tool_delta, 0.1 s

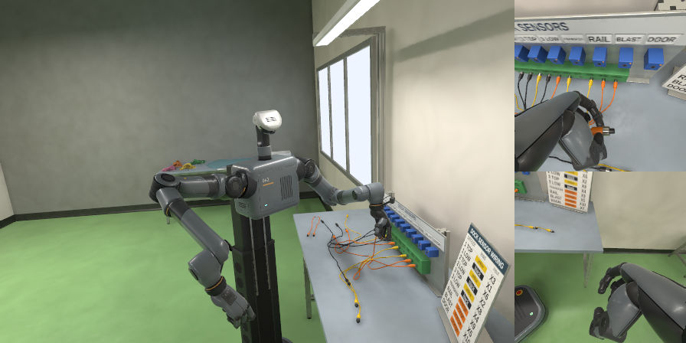R -120 655 882, -9 91 40, 81 31 -50, 12, tips 18 26 107, 26 66 109, 6 44 75, -13 40 67. L 499 653 1330, -37 78 -51, -64 -61 -47, 0, tips 15 -33 107, 25 -55 109, 6 -44 64, -13 -42 57. Base. Camera 849, -2 22 98, 100 9 0

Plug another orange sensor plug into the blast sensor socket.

R500500500500500500501t500500500i500500500m500500499r500500501 L520502508500519474500t504487495i499512493m500500500r500500500 B500500500
